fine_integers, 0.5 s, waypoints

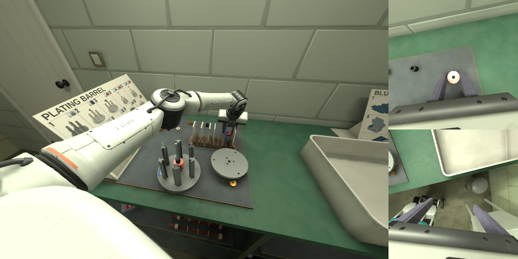R 383 -348 289, 0 0 -100, 0 -100 0, 128. L 731 189 30, 38 13 -91, 33 -94 0, 38. Head 32 38. Camera 143 46 489, 67 42 -62, 53 -85 0
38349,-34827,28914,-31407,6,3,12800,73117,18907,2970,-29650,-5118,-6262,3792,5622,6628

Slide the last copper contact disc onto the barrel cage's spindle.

38351,-34822,28915,-31407,28,3,12800,73062,18842,5322,-29653,-5111,-6282,2942,5619,6629
